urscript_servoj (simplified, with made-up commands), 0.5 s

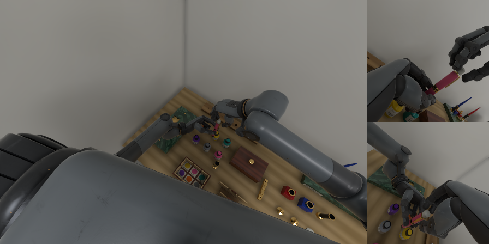R joints 29 49 -52 132 44 -65 15, 437 -18 231, 1 -2 -100, 51 86 -1, 24, tips 16 27 123, 25 67 124, 6 67 124, -13 40 66. L joints -7 18 -20 96 112 -44 -10, 440 -12 143, -17 -99 -1, -99 17 -1, 8, tips 17 -34 124, 25 -59 125, 6 -59 124, -14 -42 56. Torso joints 792. Base. Head 20 60. Camera 113 22 730, 47 17 -87, 34 -94 0
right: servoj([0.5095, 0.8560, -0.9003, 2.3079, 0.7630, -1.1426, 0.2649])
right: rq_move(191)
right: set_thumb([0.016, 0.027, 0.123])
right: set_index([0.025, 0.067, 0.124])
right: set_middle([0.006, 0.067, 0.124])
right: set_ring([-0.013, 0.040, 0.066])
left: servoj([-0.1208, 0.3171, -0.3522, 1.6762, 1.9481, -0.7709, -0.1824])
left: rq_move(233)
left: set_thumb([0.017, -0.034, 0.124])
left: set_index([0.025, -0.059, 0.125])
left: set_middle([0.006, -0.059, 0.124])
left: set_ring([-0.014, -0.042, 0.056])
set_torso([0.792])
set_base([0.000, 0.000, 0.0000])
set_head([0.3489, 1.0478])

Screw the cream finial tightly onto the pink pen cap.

right: servoj([0.8183, 0.8043, -0.8955, 1.9769, 1.6566, -1.3283, -0.9237])
right: rq_move(189)
right: set_thumb([0.016, 0.026, 0.124])
right: set_index([0.026, 0.068, 0.124])
right: set_middle([0.006, 0.068, 0.124])
left: servoj([-0.1217, 0.3187, -0.3524, 1.6800, 1.9477, -0.7700, -0.1798])
left: rq_move(255)
left: set_thumb([0.020, -0.056, 0.115])
left: set_index([0.024, -0.045, 0.120])
left: set_middle([0.006, -0.051, 0.121])
left: set_ring([-0.013, -0.042, 0.057])
set_base([0.000, 0.000, 0.0006])
set_head([0.3469, 1.0461])
